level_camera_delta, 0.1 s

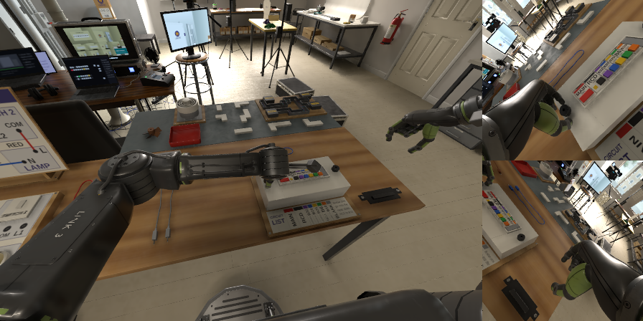R 503 359 413, 0 100 0, -54 0 84, 32, tips 15 14 124, 15 79 125, 7 43 74, -10 40 66, -22 39 60. L 89 475 360, 0 100 0, -4 0 -100, 19, tips 15 -23 124, 15 -71 125, 6 -43 74, -10 -40 66, -21 -40 59. Camera 569, 0 73 69, 100 0 0

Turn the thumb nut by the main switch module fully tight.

R501500500500500500499t500501501i500500500m500501499r500500500l500500499 L500500500500500500495t500496500i500504500m500500500r500500500l500500500
